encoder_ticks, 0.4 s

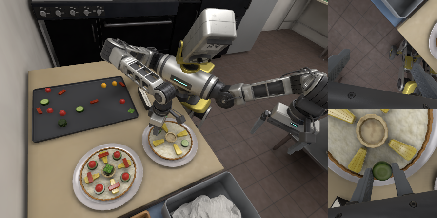R joints 120 6 -97 90 -60 87 -21, 370 47 55, 0 0 -100, 98 21 0, 33. L joints 11 132 14 89 134 -112 9, 292 413 235, 0 0 -100, 0 -100 0, 110. Torso joints 248. Base. Camera 772 235 675, -61 -27 -74, -54 83 14
3414,2119,946,3074,1363,3039,1811,33,2175,3551,2203,3062,3578,778,2152,110,248,0,0,2048

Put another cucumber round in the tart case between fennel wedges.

3405,2120,940,3081,1354,3028,1814,33,2174,3551,2203,3062,3578,778,2152,110,248,0,0,2048
